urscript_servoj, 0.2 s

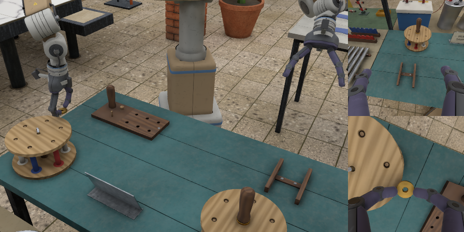R joints 45 59 -73 80 -66 -21 -56, 307 -475 124, -3 -8 -100, -94 33 1, 25, tips 0 -22 130, 0 19 131. L joints 13 31 0 107 -62 -37 144, 493 268 308, 69 -37 -62, -47 -88 0, 126, tips 0 74 146, 0 -74 147. Torso joints 725. Base. Camera 1320 -217 776, -82 9 -57, 11 99 0
servoj([0.7852, 1.0258, -1.2773, 1.3939, -1.1541, -0.3724, -0.9789]) # right
rq_move(204) # right
set_thumb([0.000, -0.022, 0.130]) # right
set_index([0.000, 0.019, 0.131]) # right
servoj([0.2195, 0.5334, 0.0084, 1.8667, -1.0744, -0.6391, 2.5110]) # left
rq_move(0) # left
set_thumb([0.000, 0.074, 0.146]) # left
set_index([0.000, -0.074, 0.147]) # left
set_torso([0.725])
set_base([0.000, 0.000, 0.0000])

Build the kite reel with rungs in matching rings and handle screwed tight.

servoj([0.9027, 0.9811, -1.3485, 1.2237, -1.1269, -0.3371, -1.4530]) # right
rq_move(234) # right
set_thumb([0.000, -0.017, 0.128]) # right
set_index([0.000, 0.012, 0.128]) # right
set_thumb([0.000, 0.075, 0.146]) # left
set_base([0.000, 0.000, 0.0004])
